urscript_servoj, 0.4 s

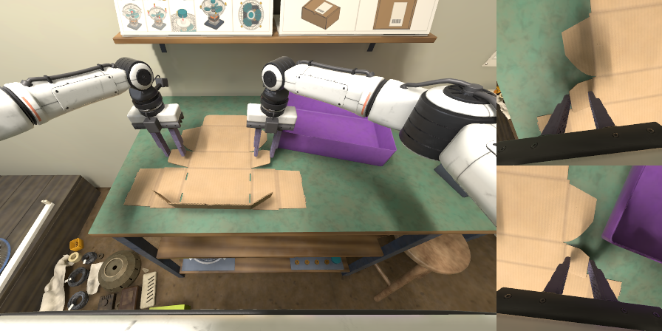R joints 83 10 -94 56 90 -80 48, 574 -53 43, 0 7 -100, -3 -100 -7, 41. L joints 84 33 -95 65 92 -79 30, 579 240 40, 0 -6 -100, -2 -100 6, 41. Torso joints 352. Base. Head 0 52. Camera 145 0 514, 62 0 -78, 0 -100 0
servoj([1.4570, 0.1687, -1.6328, 0.9834, 1.5667, -1.3937, 0.8423]) # right
rq_move(173) # right
servoj([1.4681, 0.5838, -1.6554, 1.1346, 1.6069, -1.3777, 0.5295]) # left
rq_move(173) # left
set_torso([0.352])
set_base([0.000, 0.000, 0.0000])
set_head([-0.0014, 0.9019])

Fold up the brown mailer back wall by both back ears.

servoj([1.4873, 0.1342, -1.6035, 0.9723, 1.5853, -1.4200, 0.8638]) # right
rq_move(175) # right
servoj([1.5178, 0.5670, -1.6623, 1.1625, 1.6539, -1.3946, 0.5687]) # left
rq_move(175) # left
set_base([0.000, 0.000, 0.0002])
